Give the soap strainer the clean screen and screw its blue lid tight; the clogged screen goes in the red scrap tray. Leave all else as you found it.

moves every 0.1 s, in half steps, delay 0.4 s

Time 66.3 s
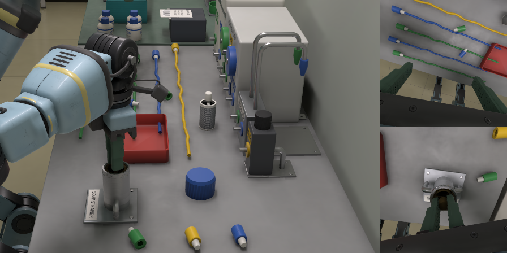C528 R469656501500600500542500409014e426613439 L465612632500600500517500402110e432582696

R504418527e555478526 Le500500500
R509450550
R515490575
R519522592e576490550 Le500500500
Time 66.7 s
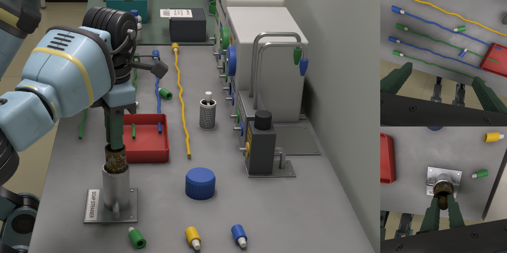C528 R470639501500600500542500409016e432611442 L465612632500600500517500402110e432582696

R522538596e575488556
R520538596e566482558 Le500500500
R520538598e565486564
R520538598
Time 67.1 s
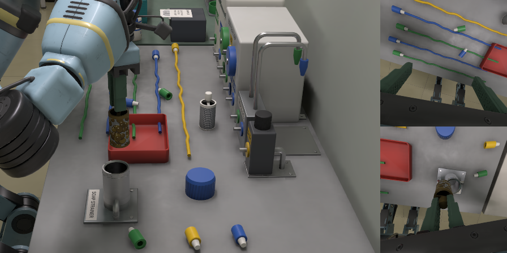C528 R472631514500600500542500409014e448607451 L465612632500600500517500402110e432582696

R520538596
R519536594
R517530577
R512522558
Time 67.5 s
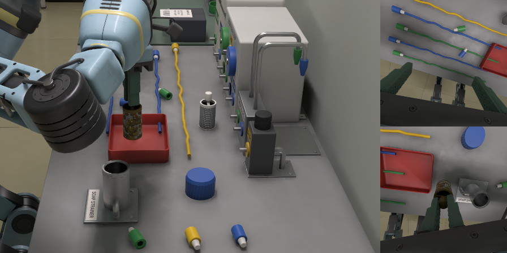C528 R476639535500600499542500409014e463605466 L465612632500600500517500402110e432582696

R506512531
hold
hold
hold
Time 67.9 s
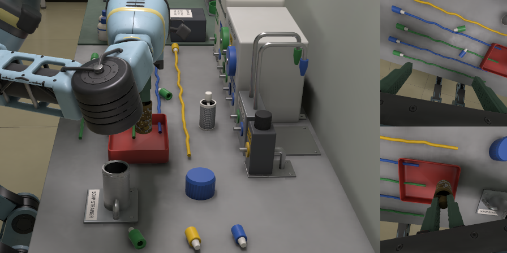C528 R480647554500600499542500409014e473607480 L465612632500600500517500402110e432582696

R502520500
R502540500e499514496
R500548498
R500544498
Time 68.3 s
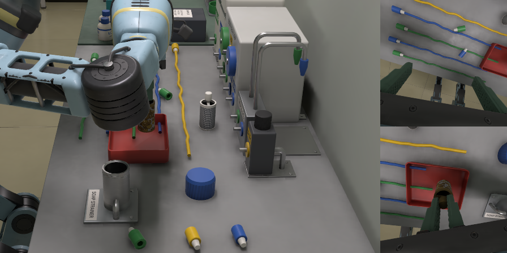C528 R481648556500600500542500409014e473607481 L465612632500600500517500402110e432582696

R500534500
R500520500
R500508500
hold
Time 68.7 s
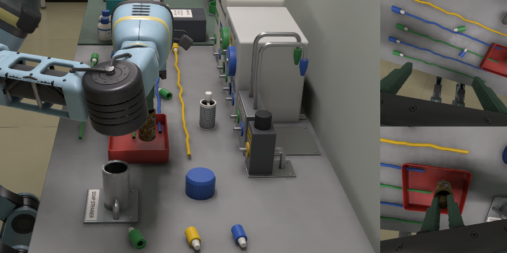C528 R481656556500600500542500409014e473612480 L465612632500600500517500402110e432582696

R500502500
hold
R500502500500500500515
hold
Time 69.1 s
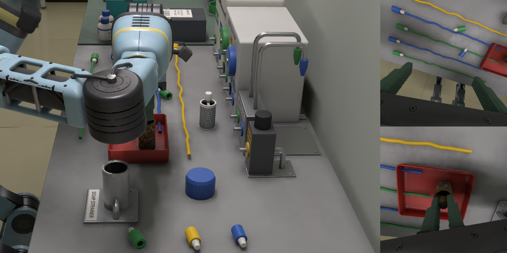C528 R481659556500600500542500409014e473613480 L465612632500600500517500402110e432582696

hold
hold
R500496500
R502474502
R507452507500500500505
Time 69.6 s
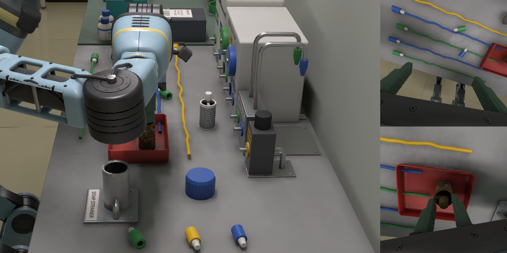C528 R481660556500600500542500409029e473613480 L465612632500600500517500402110e432582696

R529450524
R552464542500500500504
R567482554e523484560
R572496557500500500505e523488566
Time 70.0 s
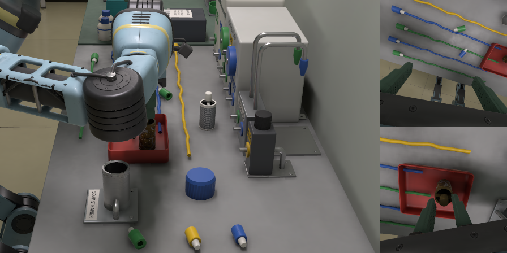C528 R481654557500600500542500409034e473611481 L465612632500600500517500402110e432582696

R574500559
R574502559500500500504
R574502559
R570504557
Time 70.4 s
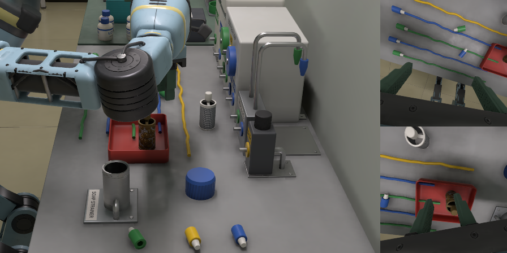C528 R495650567500600500542500409043e478607494 L465612632500600500517500402110e432582696

R556502545
R542502532
R524502518
R507502505500500498503
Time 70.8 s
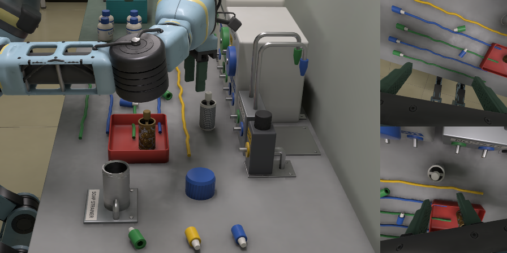C528 R511650580499600499542500409047e482607511 L465612632500600500517500402110e432582696

hold
hold
hold
hold
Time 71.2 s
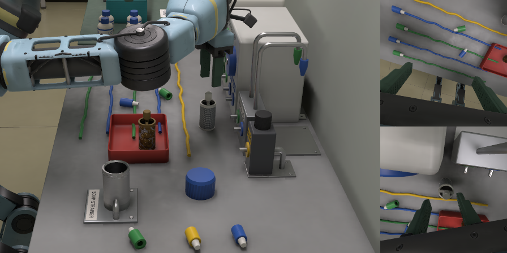C528 R516650585500600499542499409050e482607517 L465612632500600500517500402110e432582696

R497524493500500500485
R494548487500500500483e500520476
R496552489
R497538495
R498520500
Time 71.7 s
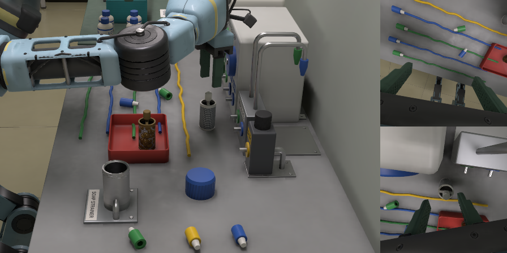C528 R516651584500600499542499409049e482608516 L465612632500600500517500402110e432582696

hold
hold
R500500500500500500467
hold
